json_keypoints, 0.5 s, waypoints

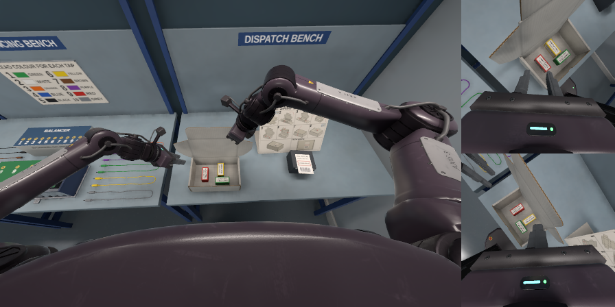R 495 -17 323, 30 33 -89, 86 -50 10, 0. L 464 209 207, 26 -47 -84, -72 -68 15, 34. Base. Camera 125 -1 791, 53 -2 -85, -3 -100 0
{"right": {"points": [459.4, -57.4, 430.0, 486.7, -12.3, 321.7, 503.9, -22.3, 323.7]}, "left": {"points": [432.3, 265.5, 308.2, 444.6, 191.1, 211.1, 483.1, 227.6, 202.8]}, "base": [0.0, 0.0, 0.000]}

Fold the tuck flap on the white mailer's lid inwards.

{"right": {"points": [521.9, -22.4, 455.1, 541.8, 32.3, 349.7, 561.1, 28.6, 353.4]}, "left": {"points": [480.0, 289.0, 355.4, 476.4, 202.7, 267.9, 525.2, 224.0, 261.3]}, "base": [0.2, -0.2, 0.000]}
